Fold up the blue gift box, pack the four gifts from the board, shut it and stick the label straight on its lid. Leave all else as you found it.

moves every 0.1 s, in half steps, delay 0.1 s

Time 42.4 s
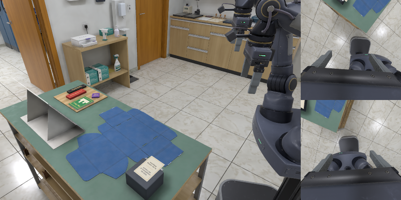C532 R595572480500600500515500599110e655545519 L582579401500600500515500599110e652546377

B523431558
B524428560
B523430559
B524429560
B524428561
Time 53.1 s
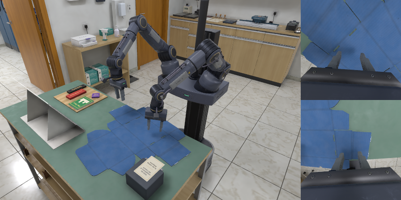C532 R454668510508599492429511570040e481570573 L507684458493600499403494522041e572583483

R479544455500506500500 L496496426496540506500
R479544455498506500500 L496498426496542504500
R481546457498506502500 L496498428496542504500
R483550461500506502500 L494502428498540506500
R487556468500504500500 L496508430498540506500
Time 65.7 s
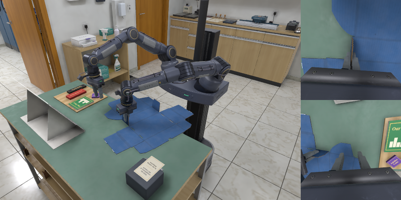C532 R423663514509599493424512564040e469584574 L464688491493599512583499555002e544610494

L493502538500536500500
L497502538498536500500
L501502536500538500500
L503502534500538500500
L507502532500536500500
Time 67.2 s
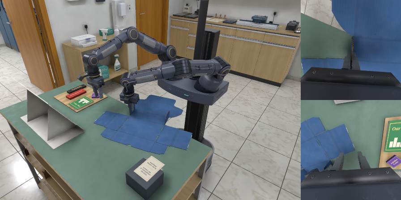C532 R422663514509599493424512564040e469584574 L473688516507599512589499455002e543607497

L541502521500534500500
L536502515500528500500
L528502509500520500500
L518502505500510500500
hold
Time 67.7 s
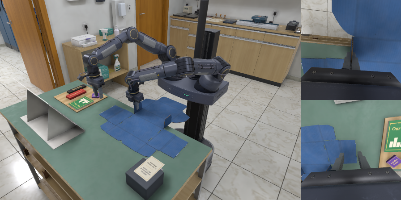C532 R422663514509599493424512564040e469584574 L480688520509599510577500436002e546603495

hold
L504502498500500498500
hold
hold
L502498500500500500500
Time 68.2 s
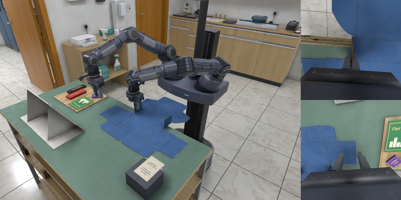C532 R422663514509599493424512564040e469584574 L480688520510599510576499435002e546603495

hold
hold
hold
L504498500500500500538
hold
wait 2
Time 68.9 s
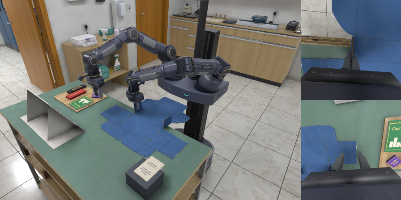C532 R422663514509599493424512564040e469584574 L480688520510599510576499435009e546603495

hold
hold
L502496500
L502466500
L504426500500498500500
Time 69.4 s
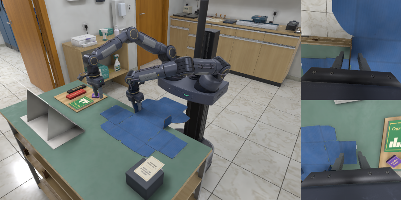C532 R422663514509599493424512564040e469584574 L480685520510599510576499435040e546602495

L508410490498482500500
L511420476496460500500
L517448455494442500500
L522474435492428500500
L524494429492424500500
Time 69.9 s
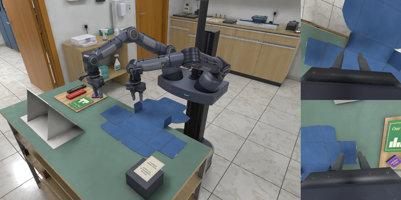C532 R422663514509599493424512564040e469584574 L483668510506599509596497471040e554590493

L524502427492422500500e531488477
L526504427492422500500
L526504425492422500500
L524502427492422500500
L524504427492422500500
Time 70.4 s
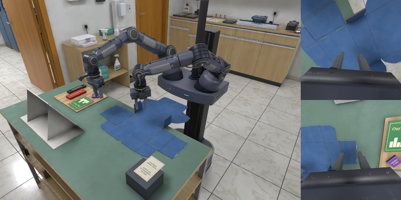C532 R422663514509599493424512564040e469584574 L489669490501600504590498543040e563585489

L526504427494424500500
R504500500 L526504427496424500500
R512504488 L524502427500422500500
R523512471 L524502425504422500500
R529516461 L524504425506422500500
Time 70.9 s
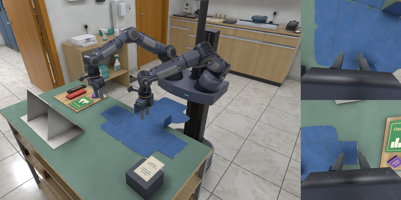C532 R424664512509599493424512564040e469584573 L494670472500600502545499589040e566584487

R531516461 L524504427506422500500e511522480
R531516463 L526504429504424500500
R531516463 L526502429504424502500
R531516461 L524502427506422502500
R529516461 L524504427506422502500
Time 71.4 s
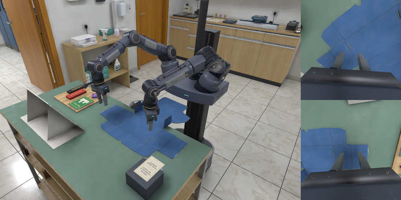C532 R432669500509599493424511564040e473588565 L501672450496600506466493594040e570589481

R531516461 L524506425506422500500
R529516465 L524504429506426500500
R519510475 L517500455502450500500
R510504492 L507498484500480500500
hold
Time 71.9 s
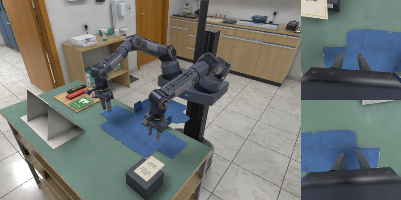C532 R438673492509599493424511564040e475592559 L505673436492599507424489564040e570594478

hold
hold
hold
R492534494 L492534492
R486568486 L483568485500500502500
R486586486 L483586485
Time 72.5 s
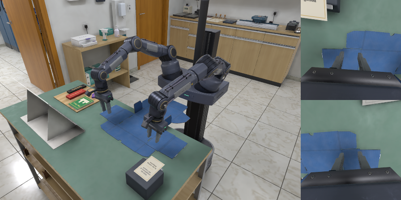C532 R436680491509599493424512564040e474598557 L503680434492599507424489564040e567600477

R492578492 L488578490
R498560498498502502500 L494560498498502502500
R502540500 L498540502
R510518496 L494516506
R514504492 L490504512500500500500
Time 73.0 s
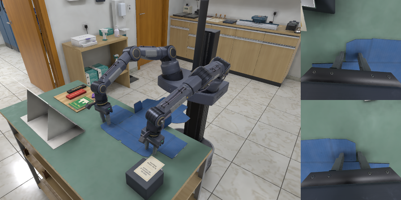C532 R435694489508599492425511565040e473608554 L501694432491599507424489565041e564611476

R514500492 L488504512
L492502510
R506492498 L492494510
R506482498 L492486510
R508472498 L492474512
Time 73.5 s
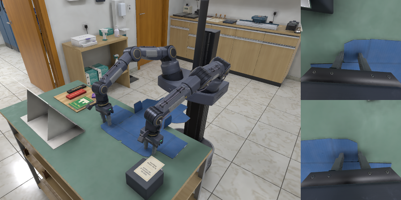C532 R436693488508599493425510565041e474607553 L500693433492599506424490565041e563610477

R512468496 L492468514
R516464491 L490464514
R518468489 L489468516
R514478492 L488478514
R510492496 L492490510
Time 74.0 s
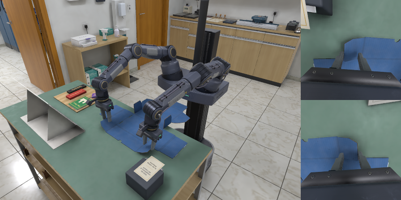C532 R437686487507599493424510565041e475603554 L499686434492599506424490565041e563606478

hold
hold
R496510508490500486500 L508510498510500514500
R485520517481500477500 L518520489521500523500
R485532517477500475500 L518530489523500525500
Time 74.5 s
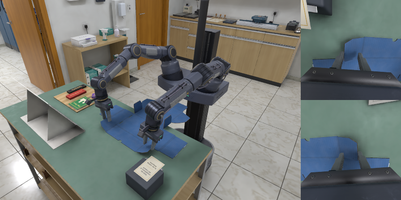C532 R436688488516598487426521564040e471606557 L500688433484598513426479563040e567609475

R492530508479500479500 L510530496519500523500
R506520500488500486500 L500520506510500514500
R514502494 L492504510
R514484492502500502500 L486488514
R512472492 L487474516498500498500
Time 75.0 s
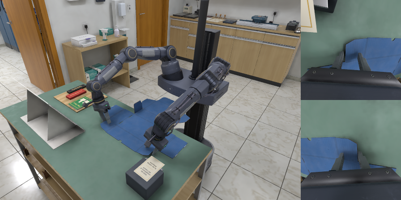C532 R436691488525594478428533562041e467610560 L500692433474594522428466561041e570613472

R518460489496500498500 L487460516502500504500
R524458487492498490500 L483456521508502510500
R527458483490498486500 L477458525510502512500
R533460475490500486500 L469458529510500512500
R537468471492500492500 L465466535508500510500
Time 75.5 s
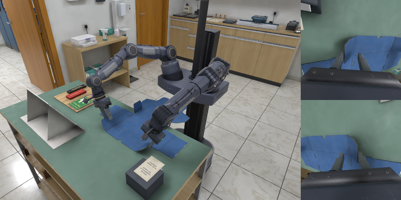C532 R441682484531591474430541559040e468606561 L495682437469592526431460560040e571609473

R545478467494500494500 L459476539506500508500
R549490462496500494500 L455490543504500506500e480514505
R549502460496500494500 L455504543504500506500e478518507
R545518465494500494500 L459520539504500506500
R541530471494500494500 L463530535506500506500
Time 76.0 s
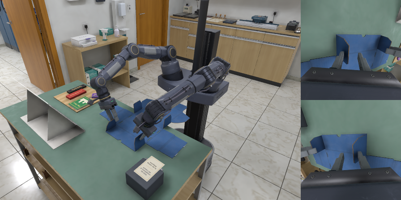C532 R454680473537588469433548557040e471606556 L483680448463588531434452557040e566610475

R529536479496500496500 L475534525504500506500
R522536485496500496500 L483534519504500506500
R514528492496500496500 L490528512
R508520498 L496522508502500502500
R504510500 L500512504
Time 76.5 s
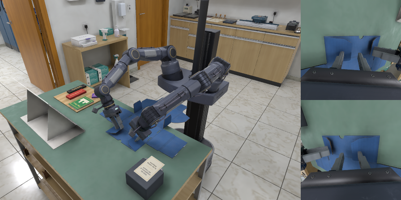C532 R458689469540585466435552555040e471612554 L478689452460585534435448556040e564616475

hold
R502500502
R502498502 L502500502
R496482506 L508484498498500498500
R490464512502500504500 L514466492496500496500
R479452523504502506500 L525452483494500496500
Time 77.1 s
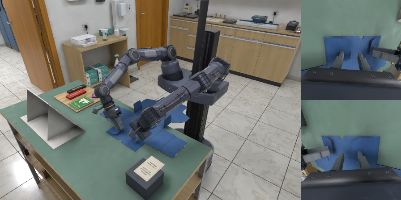C532 R458687470540585466435552555040e471609555 L478687452461586534435448556040e564614475

R471450531506500506500 L535450475494500494500
R461446537504500504500 L541446469494498496500
R463442539504500506500 L541444467490498496500
R478446549510500512500 L531452471480498495500
R498456556515500518540 L519464475470496493460
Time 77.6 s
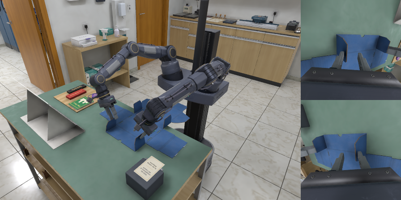C532 R449674477535589470433546557040e470601559 L487675445464589527433454558040e570604474

R522476563517500519540 L507476474464496493500
R544494565519500519540 L495484470462496493500
R554504562519500521540 L485492468464494491500
R552510560519500521540 L477498469466494493500
R544528551519500519540 L469504465470496495500
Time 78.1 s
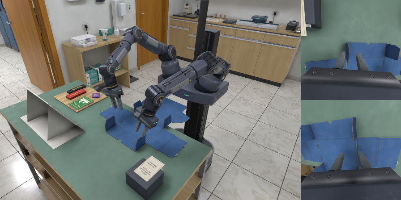C532 R456669493518597484426524563051e477579567 L487669436470595497428479566024e569592480

R533550537517500519540 L465516463478498495500
R521568519517500517530 L469546469486498496500
R508570508515500516500 L481568481
R502548502 L492552492
hold
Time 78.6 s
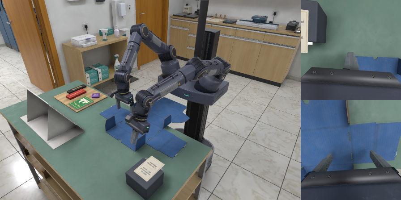C532 R463683501501600499424502565110e486577560 L479678428474594480426494567000e557603483

hold
hold
R500528504500498500500 L502502504
R500552506 L502508504
R500548504 L504508506
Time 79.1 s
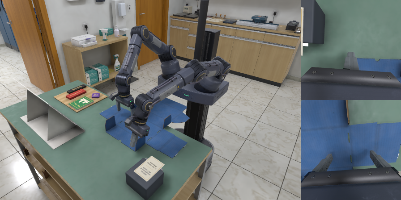C532 R463689502500600500424500564110e485581558 L479681428474594480426494567000e557605483

R500530502 L504508506
R502520502 L504506506502500500500
R502518502 L504508508
R502520502 L508504512
L515500516
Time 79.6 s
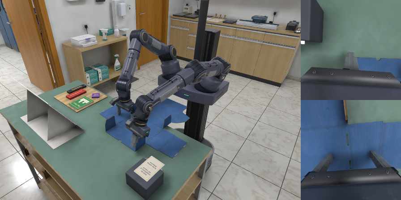C532 R463694502500600500424500565110e484583556 L480683429474594481426493567000e557605483

L517488515502498498500
L515476518
L517470523504500496500
L523466529506500494500e520468499
L531466537508500494500e526460499
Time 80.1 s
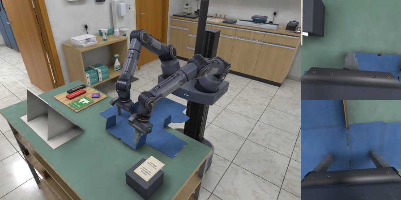C532 R463694502500600500423500564110e484583556 L484678434476595482425493566000e562595483

L537472545510500492500
L544486555512502490500
L548498558512502490500
L548510558512500492500
L546522555510500492500
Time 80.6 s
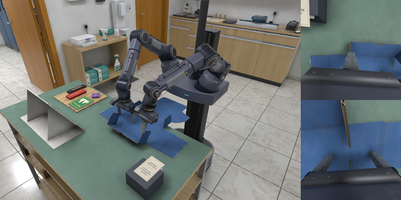C532 R463694502500600500423500564110e484583556 L492671444480597488425493566000e568584485

L540528547510500492500
L533532539508500492500
L527532531
R500520502502500498500 L523532525
R500518502512500492500 L519532519
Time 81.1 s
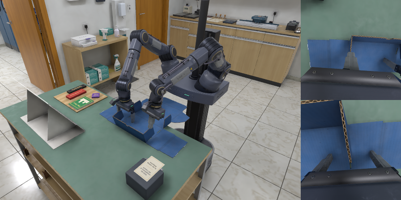C532 R463694502500600500423500564110e484583556 L502674455485599493425493565000e573578487

R500514502519500483500 L514528514
R500512502525500479500 L508524506
R502512504525500479500
R506510508523500479500
R510508512521500481500
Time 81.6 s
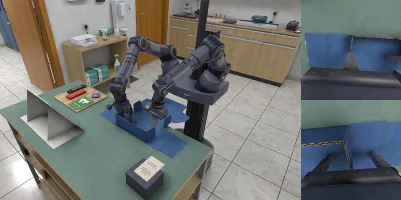C532 R463694502513598516423500564110e482593552 L505676459485599493425493565000e574576487

R510508512514500490500
hold
hold
L498482486506500506540
L499450476512502512540
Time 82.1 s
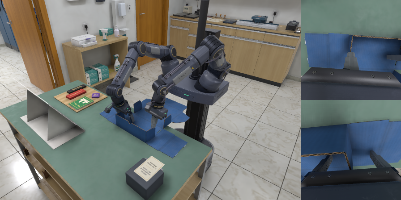C532 R463693502520595524423500564110e481599550 L505676459485599493425493565000e574576487

R508512508506500496500 L517432479519502519540
R508510510 L542440493523502525540
L562464502527502527534
L570486512527504527500
L575498518527504527500
